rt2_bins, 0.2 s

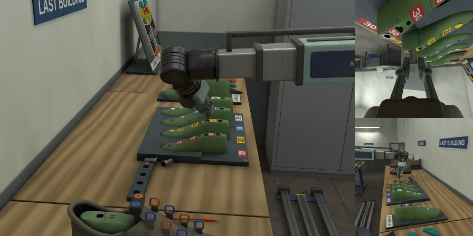R 571 -139 126, -33 -66 -68, 89 -45 0, 18. Camera 547 1041 517, 8 -94 -34, -100 -9 2

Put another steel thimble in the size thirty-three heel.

0 112 109 129 120 132 131 255
